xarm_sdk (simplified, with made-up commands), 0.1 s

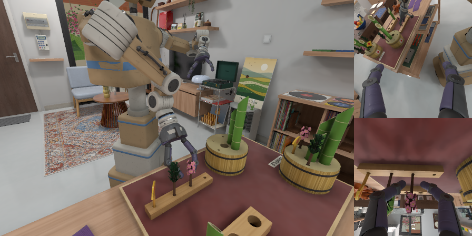R 423 -421 74, 52 -37 -77, 58 81 0, 31, tips 0 -24 146, 0 24 147. L 331 142 287, 11 -75 -65, -93 15 -33, 126, tips 0 75 146, 0 -74 147. Base. Camera 525 -825 421, -30 87 -39, 95 33 2
right.set_servo_cartesian([422.7, -421.2, 73.7, -180.0, 39.8, 144.3])
right.set_gripper_position(208)
right.move_thumb(0.0, -23.7, 145.8)
right.move_index(0.0, 23.9, 146.6)
left.set_servo_cartesian([331.1, 142.1, 287.5, -153.0, -43.3, -118.5])
left.set_gripper_position(850)
left.move_thumb(0.0, 74.6, 146.0)
left.move_index(0.0, -74.1, 146.5)
base.move(0.0, 0.0, 0.0)

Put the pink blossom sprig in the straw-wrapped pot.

right.set_servo_cartesian([431.4, -428.5, 66.3, -180.1, 39.7, 144.3])
right.set_gripper_position(151)
right.move_thumb(0.0, -18.7, 145.8)
right.move_index(0.0, 18.9, 146.6)
left.set_servo_cartesian([331.2, 142.1, 287.3, -153.0, -43.3, -118.5])
